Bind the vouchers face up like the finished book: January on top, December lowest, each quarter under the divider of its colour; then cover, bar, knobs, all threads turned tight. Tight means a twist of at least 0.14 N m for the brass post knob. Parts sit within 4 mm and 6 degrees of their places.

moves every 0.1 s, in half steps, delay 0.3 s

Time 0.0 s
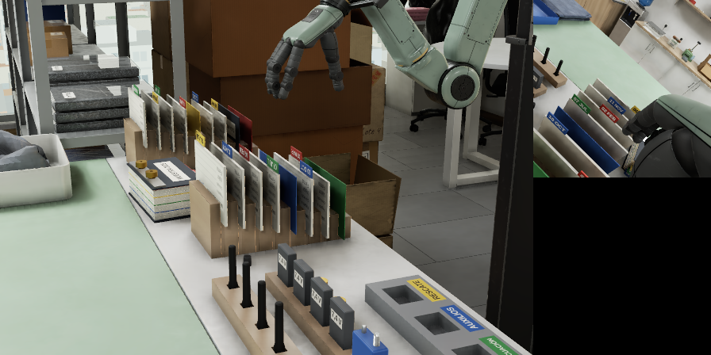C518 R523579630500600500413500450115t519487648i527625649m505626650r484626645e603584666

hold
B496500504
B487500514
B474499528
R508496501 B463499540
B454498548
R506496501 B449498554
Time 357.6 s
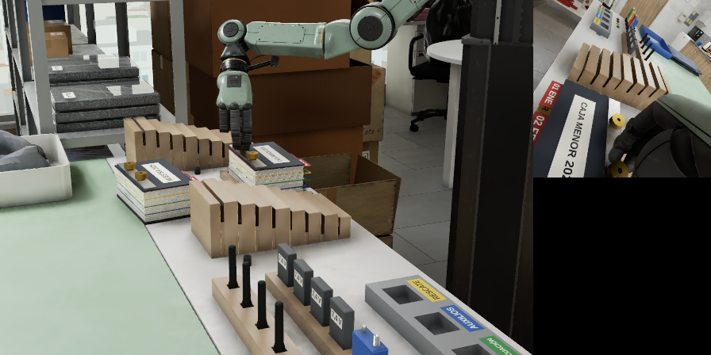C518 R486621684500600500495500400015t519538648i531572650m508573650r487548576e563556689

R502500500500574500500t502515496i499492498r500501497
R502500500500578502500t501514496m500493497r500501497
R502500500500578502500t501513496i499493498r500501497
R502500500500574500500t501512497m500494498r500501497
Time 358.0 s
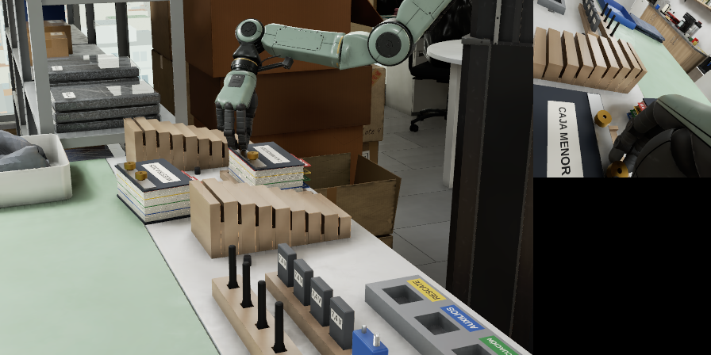C518 R486621684500600500459500409015t519538648i531572650m508573650r487549573e573564687

R500502500502572500500t501510497i498494498
R500502498502568500500r500501498
R502500500502564500500t501509497i499495498m500495498r500501499
R502502500502562500500
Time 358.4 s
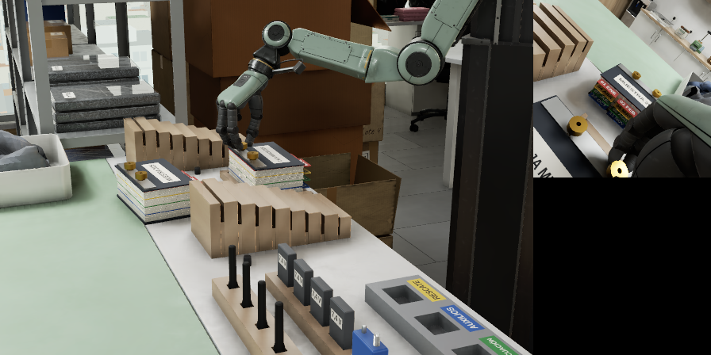C518 R486621684500600499415500447015t519538648i531572650m508573650r487550569e589574681

R502502498502562500500t501510497i499494498
R502500498500560500500t502512497i498493498m500494497
R502500498500560500500t502515496i498492498m499492497
R500500498502560500500t502516496
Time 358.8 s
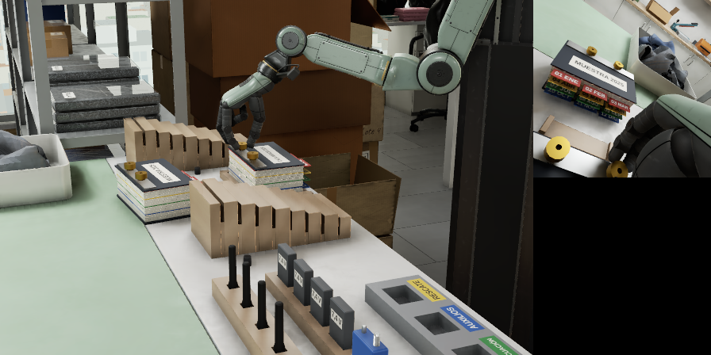C518 R486621684500600500400500494016t519538648i531572650m508573650r487551568e598578674

R500500498502560498500t502515496i498491497
R500500500500560498500t502514496
R500502500500562498500t502512496i498492497m500493497
R500500498500566500500t501511497i499493498m500494498
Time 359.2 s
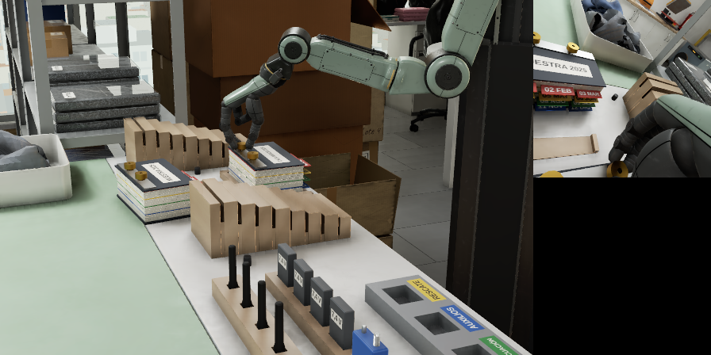C518 R486621683499600500408499539015t519539648i531572650m507573650r487551568e601579670

R500500498500568500500t501510497i499494498
R500500498500572498500t501511497i499493498
R500500498500576498500
R498500498500578498500
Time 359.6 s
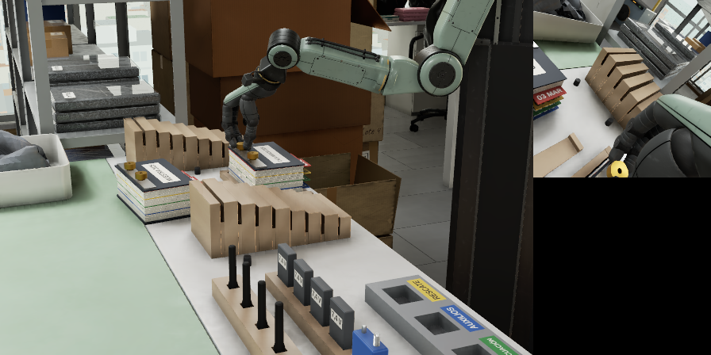C518 R486621683499600500437500578015t520538648i531572650m507573650r487551568e595577667

R498500498500582498500
R500500500500580498500
R500500500498576498500
R500500500498570500500
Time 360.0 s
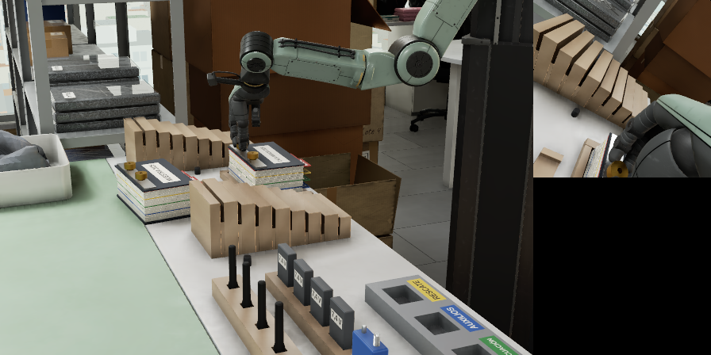C518 R486621683499600500491500600015t520538648i531572650m508573650r487551568e581571662

R500500500500562500500t501510497m500495498
R500500498500540500500
R500500498498516500500
hold
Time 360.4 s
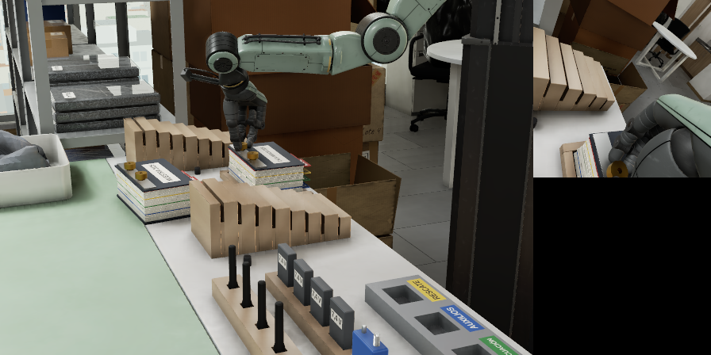C518 R485622683499600501546500589015t520538648i531572650m508573650r487551568e563558661

Rt501512497m500494498
Rt500511497m500495498
R500500498500498500500t500505499i499497499m500498499
Rt500499500i500501500m499500500
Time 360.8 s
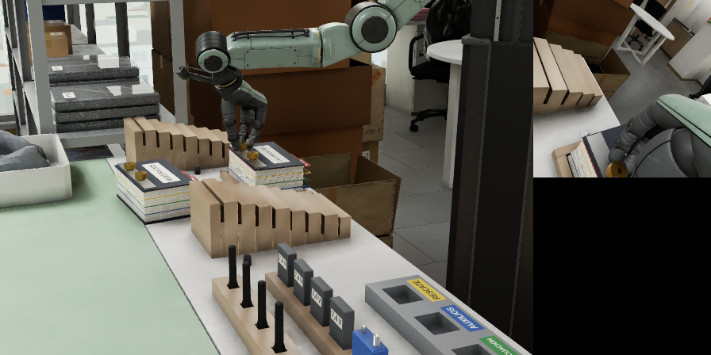C518 R485622683500600500557500582015t520538648i531572650m508573650r487551568e557552662

R500500498500496500500m500501500
R500500500498492500500t500499500
R500500500498482500500t500499500i500501500m500501500
R500500500500468500500t500498500i500502500m500502500
R500500498502450500500t500495500i500506500m500507500r500499502
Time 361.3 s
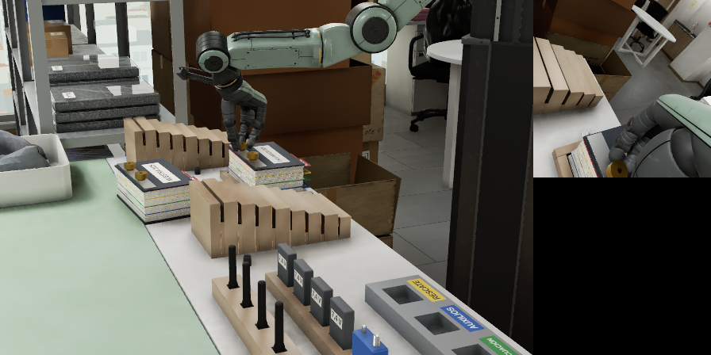C518 R485621683500600500555500584018t520537648i531574650m507574650r487551568e557553662

R500500498500434500500t500495500i499506499m501508499r500498506
R502500498500426502500t500497500r500499506
R502500500500422502500i500502500m501501500r500499507
R502502502500420502500r500499506
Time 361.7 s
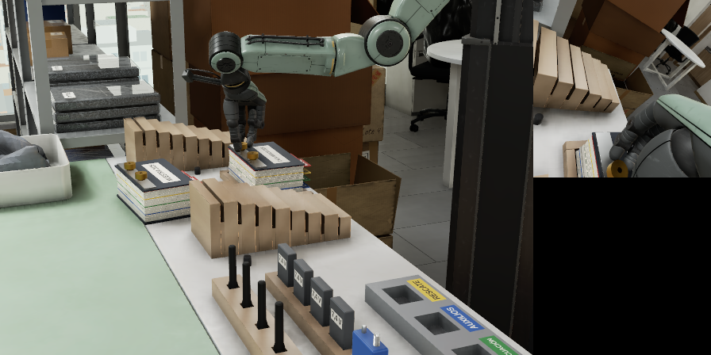C518 R485622683501600500527500596026t520533648i531578650m507579650r487551569e565560661

R502502502500420502500r500499505
R502500500502422502500i500499500
R502500500500426502500
R502500500500430500500r500500501
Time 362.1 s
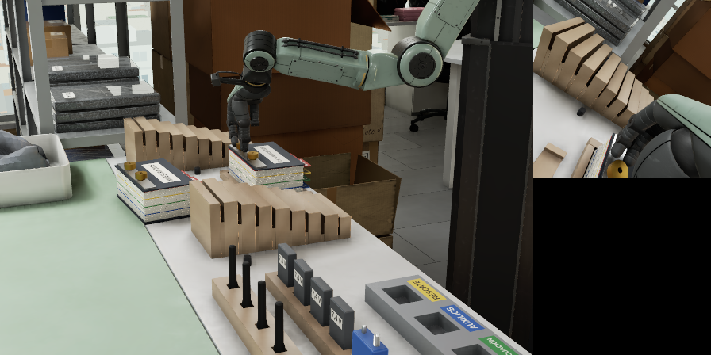C518 R486622683501600500468501595031t519531648i531581650m508581650r487549577e582572663

R500500502500434502500
R500502502498436502500
R500502500498438502500
R500500500500440502500
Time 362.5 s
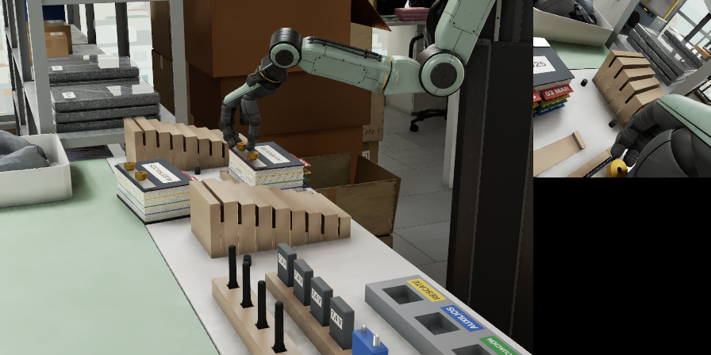C518 R486621683501600501422500563030t519531648i531580650m509581650r487549579e596578667

R500500502500442500500
R500500502498440500500
R500500502498440500500
R500500502498440500500
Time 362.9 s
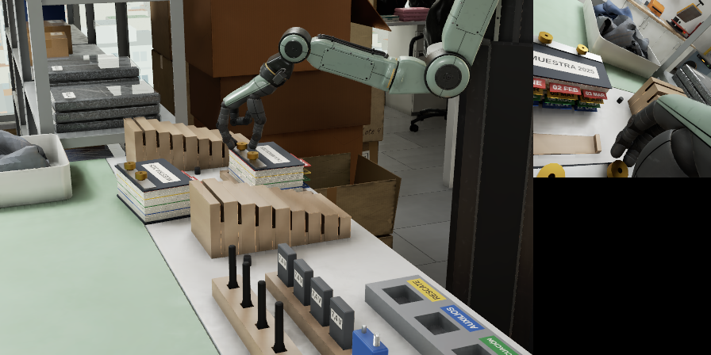C518 R486621683500600501401500515030t519531648i531580650m509581650r487549580e601579672

R500500500498438500500
R502500500498434500500
R500500502500432498500
R500500502500430498500
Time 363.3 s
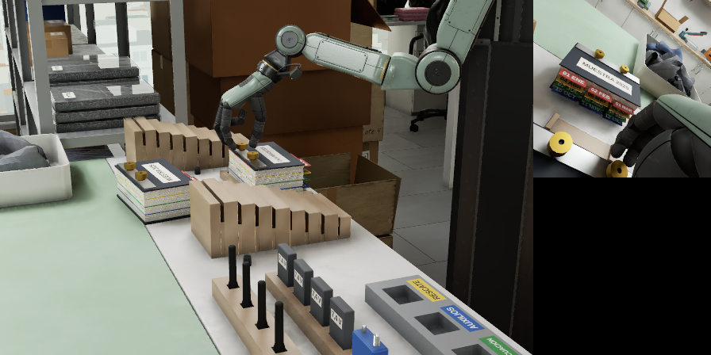C518 R486621684500600500403500474030t519531648i531580650m509581650r487549580e598578675

R500500502498426498500
R500500502498422500500
R498500502498420500500
R500500502500424498500
